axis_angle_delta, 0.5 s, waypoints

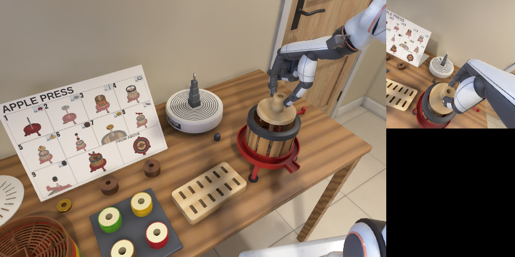R 520 -16 265, -8 20 -98, 93 37 0, 17, tips 21 40 176, 22 92 177, 9 64 89, -14 61 80, -31 59 72. Base. Camera -38 317 711, 72 -11 -69, -15 -99 0

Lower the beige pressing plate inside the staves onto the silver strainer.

position: 0.0 -0.1 -6.7; rotation: -0.35 -0.80 -0.48 0.2; gripper: 0.2; thumb: 0.1 1.6 -0.4; index: 0.2 -1.6 -0.5; middle: 0.0 0.0 0.0; ring: 0.0 0.0 0.0; little: 0.1 0.0 0.0
base: 0.0 0.0 0.0
